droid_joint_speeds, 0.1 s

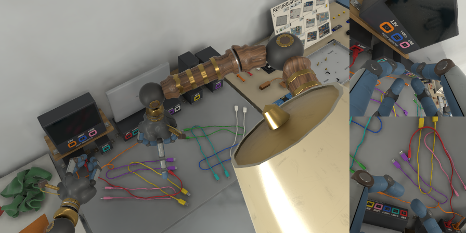R joints 28 97 -102 102 94 -77 8, 659 -36 199, 0 -1 -100, 43 90 -1, 23, tips 0 -21 163, 146 0 157, 0 21 163, -143 0 161. L joints 78 69 -111 115 11 -9 -109, 749 233 197, 78 -57 -24, 38 12 92, 25, tips 0 22 179, 22 0 179, 0 -22 179, -22 0 179. Torso joints 351. Base. Camera 86 221 1184, 52 -30 -80, -55 -83 -5

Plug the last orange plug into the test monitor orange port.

[-0.05, 0.00, -0.01, -0.03, 0.00, -0.02, 0.02, 0.88, 0.000, 0.000, 0.000, 0.000, 0.000, 0.000, 0.000, 0.000, 0.000, 0.000, 0.000, 0.000, 0.02, 0.01, -0.01, -0.03, 0.01, 0.06, 0.00, 0.87, 0.000, 0.000, 0.000, 0.000, 0.000, 0.000, 0.000, 0.000, 0.000, 0.000, 0.000, 0.000, 0.000, -0.001, -0.010, -0.01]
